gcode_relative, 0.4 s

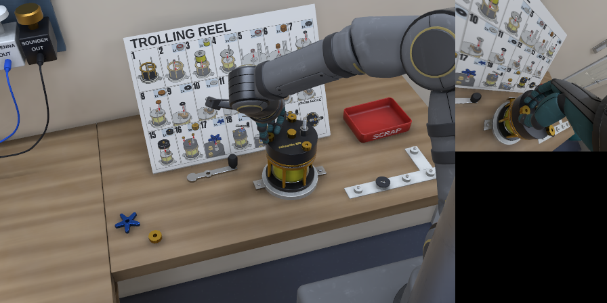R 491 136 966, 0 2 -100, 73 -69 -1, 22, tips 13 22 104, 20 57 106, 6 57 105. Base. Camera -220 350 1658, 70 -12 -70, -23 -97 -6

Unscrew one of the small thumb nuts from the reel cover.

G91 G1 X-0.4 Y0.9 Z-0.6 A-0.1 B0.0 C-43.4 S9.8
M100 (thumb) -0.2 6.7 0.0
M100 (index) -0.4 -7.8 0.0
M100 (middle) 0.0 -5.0 0.0
